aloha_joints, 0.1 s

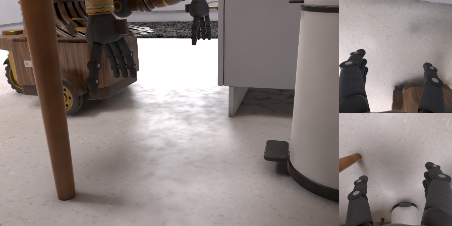R joints -35 69 119 55 -66 -60, 319 -439 196, 4 2 -100, 0 100 2, 126, tips 0 -75 145, 23 74 147, 0 74 147, -23 74 147. L joints -13 0 125 0 -112 90, 347 237 200, 0 0 -100, 0 -100 0, 126, tips 0 76 145, 23 -74 147, 0 -74 147, -23 -74 147. Torso joints 177. Camera 720 -1132 380, -33 89 -33, 94 34 -4
[-0.229, 0.001, 2.186, 0.001, -1.957, 1.571, 1.00, 0.000, 0.076, 0.145, 0.023, -0.074, 0.147, 0.000, -0.074, 0.147, -0.023, -0.074, 0.147, -0.608, 1.213, 2.077, 0.962, -1.160, -1.055, 1.00, 0.000, -0.075, 0.145, 0.023, 0.074, 0.147, 0.000, 0.074, 0.147, -0.023, 0.074, 0.147, 0.177]

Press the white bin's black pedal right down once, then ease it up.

[-0.229, 0.001, 2.185, 0.001, -1.957, 1.572, 1.00, 0.000, 0.076, 0.145, 0.023, -0.074, 0.147, 0.000, -0.074, 0.147, -0.023, -0.074, 0.147, -0.463, 1.017, 2.036, 0.875, -1.289, -1.156, 1.00, 0.000, -0.075, 0.145, 0.023, 0.074, 0.147, 0.000, 0.074, 0.147, -0.023, 0.074, 0.147, 0.177]
